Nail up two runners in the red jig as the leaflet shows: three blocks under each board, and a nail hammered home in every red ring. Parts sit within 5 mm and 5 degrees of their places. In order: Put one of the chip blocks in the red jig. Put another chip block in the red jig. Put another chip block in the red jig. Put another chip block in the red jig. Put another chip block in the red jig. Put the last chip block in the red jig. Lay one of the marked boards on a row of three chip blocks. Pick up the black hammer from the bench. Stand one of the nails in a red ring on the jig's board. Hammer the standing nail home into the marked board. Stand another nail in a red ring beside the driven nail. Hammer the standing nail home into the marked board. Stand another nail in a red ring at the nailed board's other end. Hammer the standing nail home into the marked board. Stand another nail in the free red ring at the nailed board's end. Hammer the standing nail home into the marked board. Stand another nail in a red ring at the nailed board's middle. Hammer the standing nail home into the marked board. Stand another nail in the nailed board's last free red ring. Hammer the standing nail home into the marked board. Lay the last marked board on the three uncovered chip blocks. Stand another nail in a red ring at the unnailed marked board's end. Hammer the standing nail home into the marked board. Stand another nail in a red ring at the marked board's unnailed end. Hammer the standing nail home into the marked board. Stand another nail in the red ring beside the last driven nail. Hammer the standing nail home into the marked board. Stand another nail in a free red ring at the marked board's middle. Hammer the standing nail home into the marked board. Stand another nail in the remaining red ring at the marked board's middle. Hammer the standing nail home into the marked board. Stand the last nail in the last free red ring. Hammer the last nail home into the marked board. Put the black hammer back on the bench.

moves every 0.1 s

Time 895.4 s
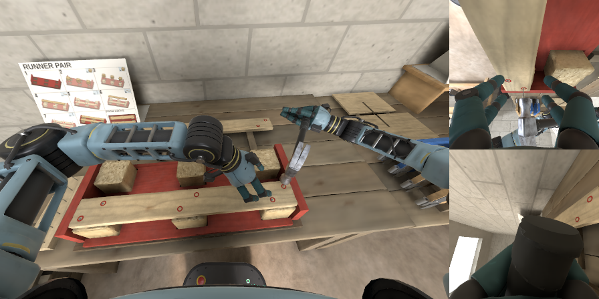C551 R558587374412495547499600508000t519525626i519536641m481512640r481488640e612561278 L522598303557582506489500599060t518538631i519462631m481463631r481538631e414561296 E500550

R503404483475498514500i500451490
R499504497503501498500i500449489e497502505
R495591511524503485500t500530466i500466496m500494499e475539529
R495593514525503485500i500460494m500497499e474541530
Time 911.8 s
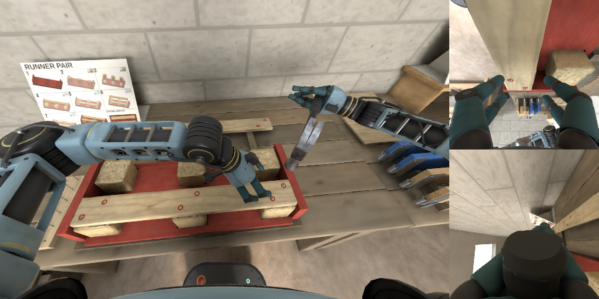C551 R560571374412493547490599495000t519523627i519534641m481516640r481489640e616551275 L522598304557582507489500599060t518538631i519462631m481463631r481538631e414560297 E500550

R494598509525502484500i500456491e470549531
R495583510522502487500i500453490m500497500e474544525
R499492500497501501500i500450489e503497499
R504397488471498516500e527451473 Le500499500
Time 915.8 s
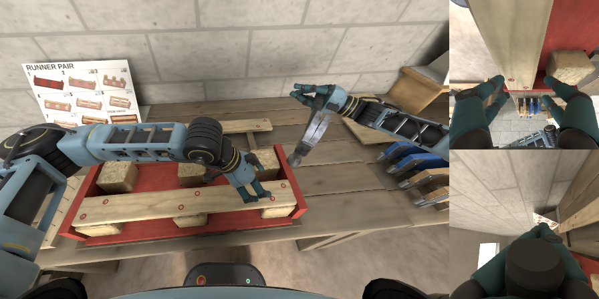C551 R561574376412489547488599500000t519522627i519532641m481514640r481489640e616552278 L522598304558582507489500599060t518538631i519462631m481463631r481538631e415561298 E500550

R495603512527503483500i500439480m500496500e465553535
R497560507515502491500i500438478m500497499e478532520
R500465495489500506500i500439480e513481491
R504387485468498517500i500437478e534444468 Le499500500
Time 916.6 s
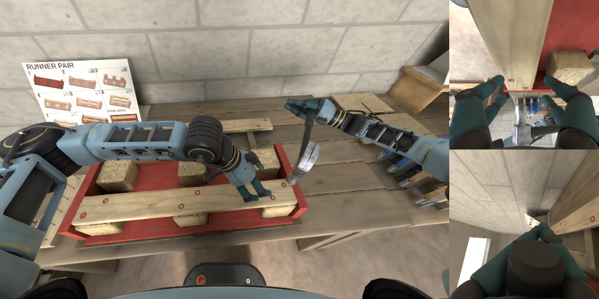C551 R560590378412490546496599514000t519523627i519532641m481513640r481489640e611559282 L522598304557582507489500599060t518538631i519462631m481463631r481538631e414560297 E500550

R498524503506501496500i500447485e491511508
R502429491480499510500i500444483e525464478
R504381485467498518500i500442482e535444466 Le500502500
R501446492486500508500i500442482m500498499e515475486
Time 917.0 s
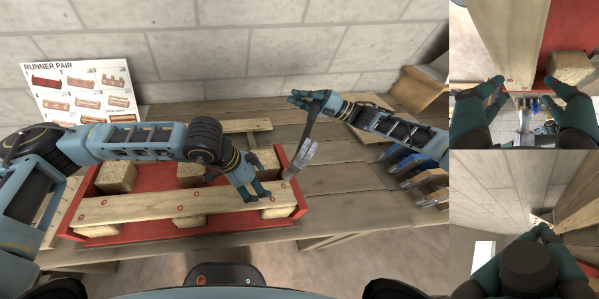C551 R561576376412490546489599501000t519522628i519531641m481519641r481489640e613554278 L522598303557582506489500599060t518538631i519462631m481463631r481538631e414560296 E500550

R496551504514503492500i500440480m500491499e482527518
R495605511527503483500i500439479m500493499e464553534
R496578509520502488500m500498500
R499491499497501501500i500438478
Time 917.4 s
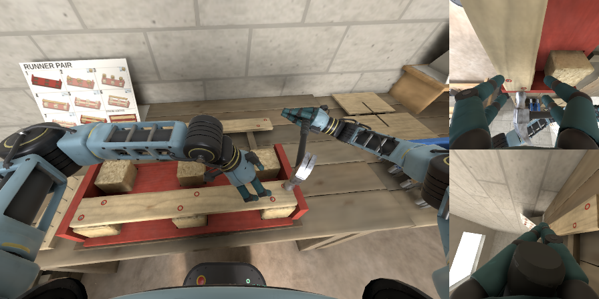C551 R560596378411490545498598517000t519522627i519532641m481510640r481488640e606564284 L522598304557582506489500599060t518538631i519462631m481463631r481538631e414560296 E500550

R502405488473499514500i500439479m500501500e532451473
R503390485471499516500i500438478m500502500
R500476494495500503500i500439479
R496577507520502487500i500459491m500493499e472541528
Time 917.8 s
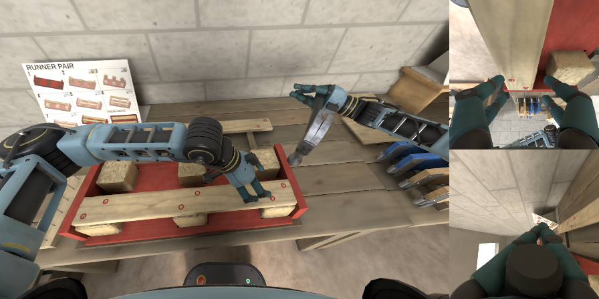C551 R561575377412490547489599500000t519522628i519531641m481514640r481489640e615553278 L522598304558582507489500599060t518538631i519462631m481462631r481538631e415561298 E500550

R495602512526503484500i500458491m500496499e464553535
R496558507515502491500i500453489
R500463495489500506500m500496499
R504385485468498517500i500446486m500498500e535443467 Le499500500
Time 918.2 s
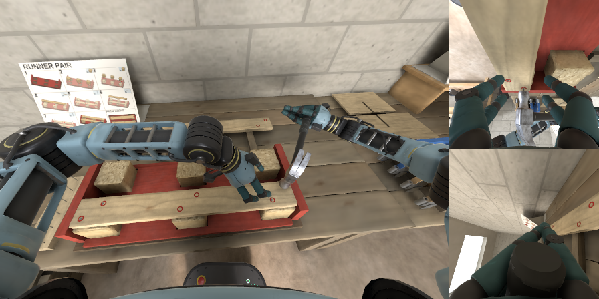C551 R560587377412490546494599509000t519524627i519534641m481511640r481489640e608562283 L522598303557582506489500599060t518538631i519462631m481463631r481538631e414560296 E500550

R503409487476499513500e526456475
R498509499504501498500m500496499e494507508
R494596509525502485500i500457492e465549534
R495595511525502486500i500452489m500497499
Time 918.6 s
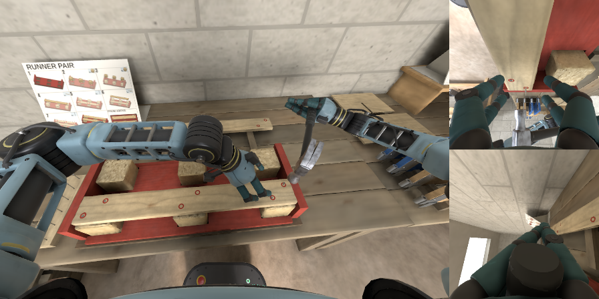C551 R561589379411490545496599514000t519524626i519534641m481512640r481489640e610558283 L522598304557582507489500599060t518538631i519462631m481463631r481538631e414560297 E500550

R497533504509502495500m500501500
R501440492483500509500i500446486m500499500
R504379484467498518500i500443485e537441465 Le499500500
R502429490481499510500i500442483e520466480
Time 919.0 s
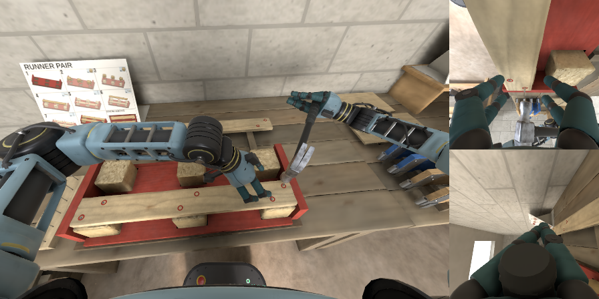C551 R561571376412489547486599498000t519523627i519532641m481520641r481489640e613555279 L522598303557582507489500599060t518538631i519462631m481463631r481538631e414560297 E500550

R497533503509502494500i500443483m500494499e487518514
R494604511527503483500i500439480m500494499e463554536
R495588510523502486500i500440481
R498514501503501498500i500438479
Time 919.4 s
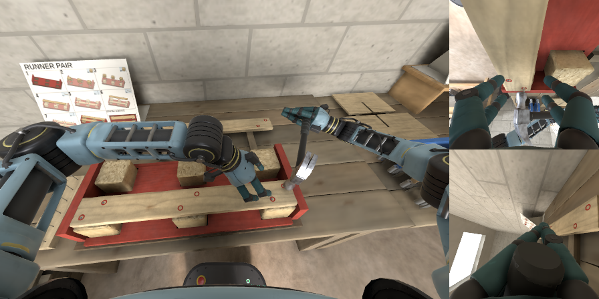C551 R560596378411490545498598518000t519523627i519532641m481512640r481488640e606564284 L522598304557582506489500599060t518538631i519462631m481463631r481538631e414560296 E500550

R502425490479499511500i500439480m500498500
R504380485468498518500i500437478e536442466 Le500501500
R501446492486500508500i500439480m500499500e515474486
R496549505513502492500i500438478m500494499e481526519
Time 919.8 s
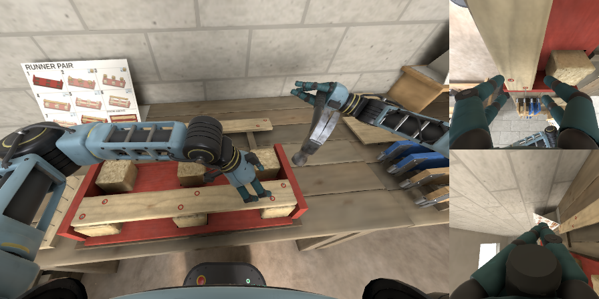C551 R561569376412489547485599496000t519522628i519531641m481516641r481489640e615551278 L522598304557582507489500599060t518538631i519462631m481463631r481538631e414560297 E500550

R494605511527503483500i500440480m500495499e463555536
R495581509522502487500i500438478m500497499
R498501500500501500500
R502416490476499513500e529455477
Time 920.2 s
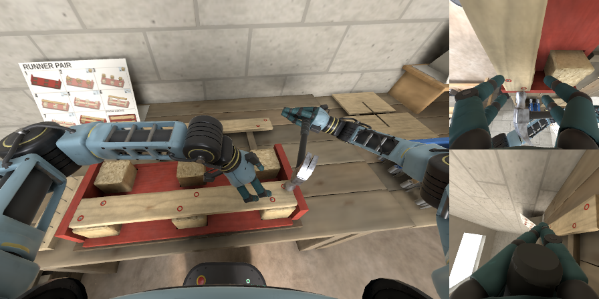C551 R560591378411490545496599513000t519522628i519531641m481510639r481489640e606564284 L522598303557582506489500599060t518538631i519462631m481463631r481538631e414560296 E500550

R504382485468499518500i500440480e536442466 Le500500500
R501457493489500506500i500438478m500498500e512481488
R496560506516502490500m500495500e477533521
R495606511528503483500m500497500e462556535
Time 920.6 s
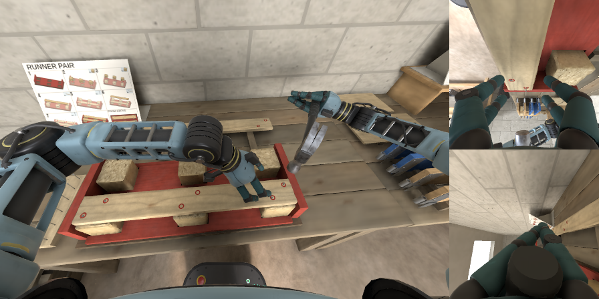C551 R561584379412490546493599508000t519522628i519531641m481512640r481489640e612556282 L522598304557582507489500599060t518538631i519462631m481462631r481538631e415560298 E500550

R496576508520502488500m500498500
R496529501509502495500
Rm500499500
R497500496i500440480m500501500
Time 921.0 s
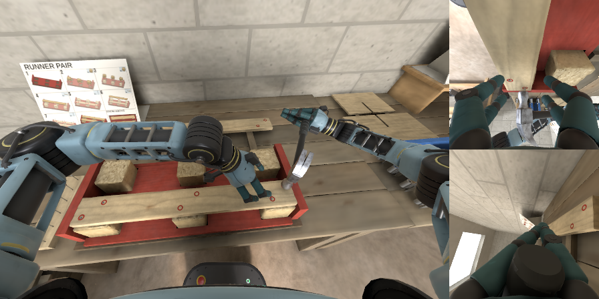C551 R560596379411490545498598518000t519522628i519531641m481510640r481486640e605565286 L522598304557582507489500599060t518538631i519462631m481463631r481538631e414560297 E500550

Ri500438478r500505499
hold
R499500500504502498500r500506499
R501464496494501504500
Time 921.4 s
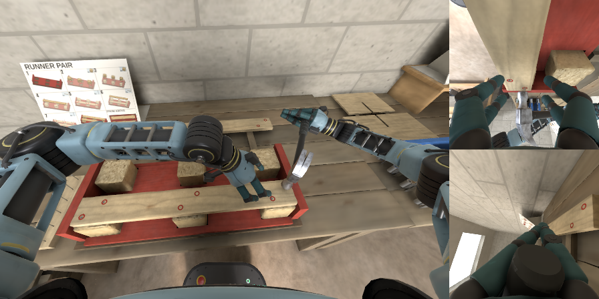C551 R560596379412491546498599516000t519522628i519531641m481511640r481488640e605565286 L522598304557582507489500599060t518538631i519462631m481463631r481538631e414560297 E500550

R504408491477499513500r500505499e533453474
R505383488470498518500r500505499e535443467 Le499500500
R501458494491500506500m500499500r500499500e510479492
R496560504517502490500e476533522 Le501504501
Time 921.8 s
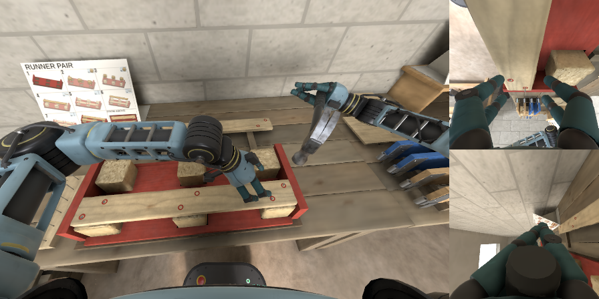C551 R562572378412490547487599498000t519521628i519530641m481515641r481492639e615552279 L522598304558582507489500599060t518538631i519462631m481462631r481538631e414560298 E500550

R494605510528503483500m500494499e461557536
R495576508520502488500
R498515498497501497500m500499500
R502468486475500503500m500498500
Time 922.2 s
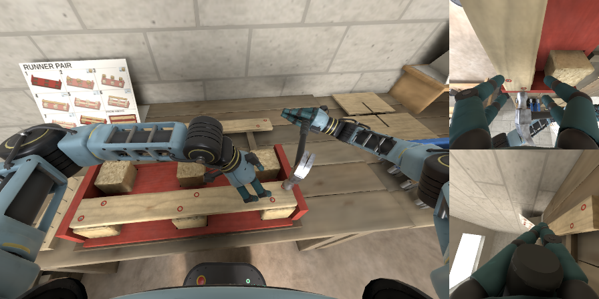C551 R561595378411493546498599512000t519521628i519530641m481512640r481489640e605565285 L522598303557582506489500599060t518538631i519462631m481463631r481538631e414561296 E500550

R504457482471501504500
R503469487479501503500
hold
hold
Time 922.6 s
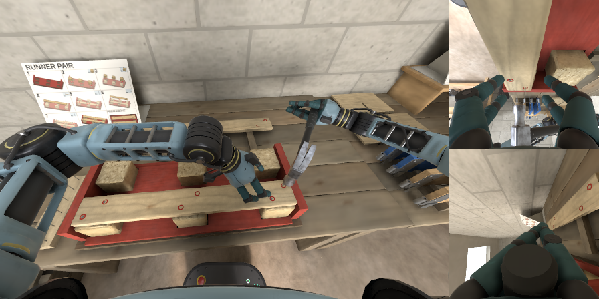C551 R562586376412500547495600492000t519521628i519530641m481517641r481490639e613555279 L522598304557582507489500599060t518538631i519462631m481463631r481538631e414561297 E500550

Rm500492498
Rm500491498
R495494499496499501500m500490498 L499494498
R490490501496496501500 L499487498
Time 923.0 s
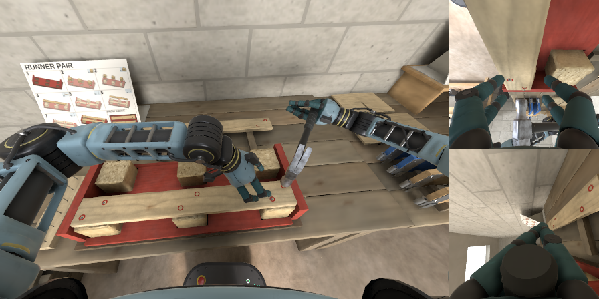C551 R562585376411499546496600493000t519521628i519530641m481514640r481490639e613555279 L522597304557582507489500599060t518538631i519462631m481463631r481538631e414561297 E500550

R480483505495492501500m500490498 L499474499
R469475509495487500500m500490498 L499460499
R460467512493484501500m500492498 L499461499
R456464513492483501500m500492498e457490538 L499475498e503490503
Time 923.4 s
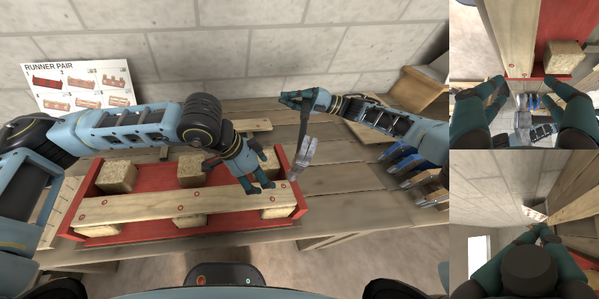C551 R551577379405500532497600492000t519521628i519530641m481512639r481490639e606554286 L522585304557582507489500599060t518538631i519462631m481462631r481538631e415555298 E500550

R464470510492486501500m500494499e461492532 L499490498e502495501
R478481504e476494519
hold
Rm500493499
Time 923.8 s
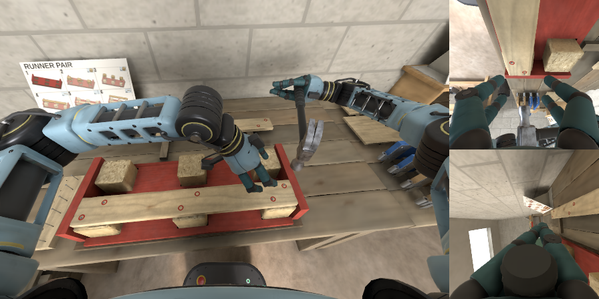C551 R544571381403500522497599490000t519521628i519530641m481513640r481490639e598551293 L522584303557582507489500599060t518538631i519462631m481462631r481538631e416553298 E500550

Rm500491498
hold
R498501499494500499500m500490498 L498503499
R498508499m500490498e496510503 L498509499e500511500
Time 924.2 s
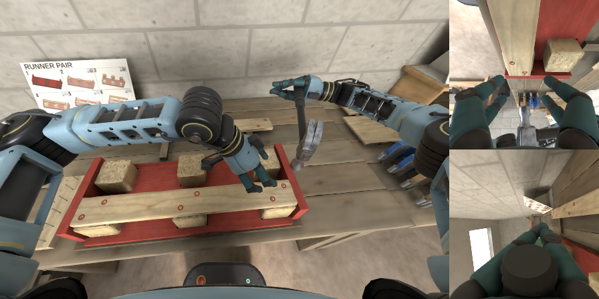C551 R544571381403500522497599489000t519521628i519530641m481512640r481490639e597551294 L522584304557582507489500599060t518538631i519462631m481462631r481538631e416554298 E500550

R498517498m500490498e497519502 L499518499e500520501
R499525498e497527502 L499526499e500528500
R499528498e496527502 L499529499e499529500
R499525498e496524503 L499527498e500525500
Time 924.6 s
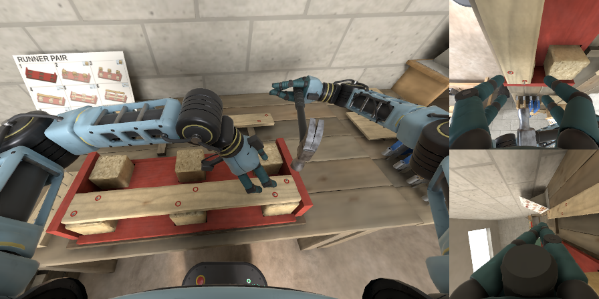C551 R544573381403500522498599489000t519521628i519530641m481511640r481490639e597551294 L522586304557582506489500599060t518538631i519462631m481462631r481538631e415554298 E500550

R499519498m500490498e497520502 L499521498e500521501
R499509498e497514502 L499511498e502514501
Re499507502 Le500510500
R499499497494500499500m500490498
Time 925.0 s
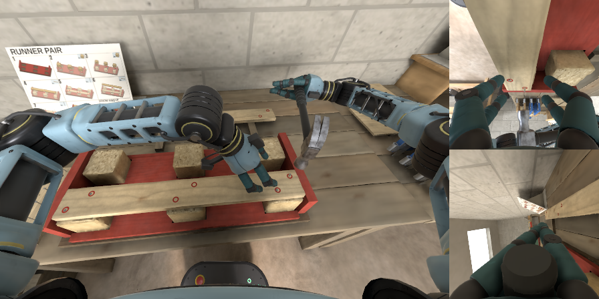C551 R544571381403500522498599489000t519521628i519530641m481512640r481490639e597552294 L522584304557582506489500599060t518538631i519462631m481462631r481538631e416554298 E500550

Rm500491498e498498502 Le500501500
hold
hold
R497450492490500506500
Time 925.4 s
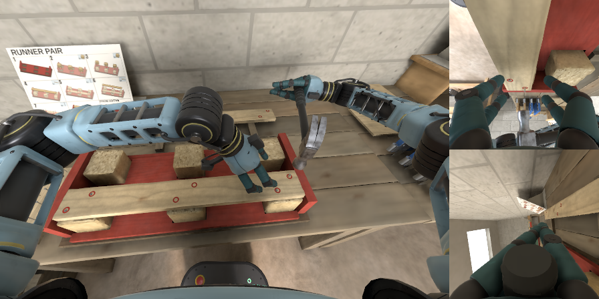C551 R544571381403501522498599488000t519521628i519530641m481514640r481490639e597551293 L522584304557582506489500599060t518538631i519462631m481462631r481538631e416554298 E500550

R496417487489500512500m500489498e518468486
R495453490501500508500e509488494
R492533499517501499500m500488497
R491598511531502492500m500489497e460560526 L499500500e500500500
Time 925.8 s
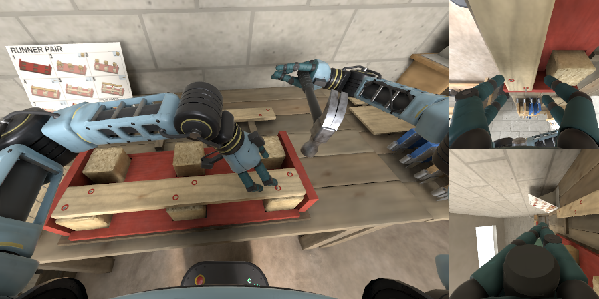C551 R543561380403492522491600499000t519521628i519530641m481508639r481490639e601546292 L522582304557582507489500599060t518538631i519462631m481462631r481538631e416553299 E500550

R492595514529503492500m500494498e455558526
R494557506i500447484m500491497e468536516
R498493495495501500500i500452488m500495499e504496500
R504433488477499505500i500450486m500502501e533459487
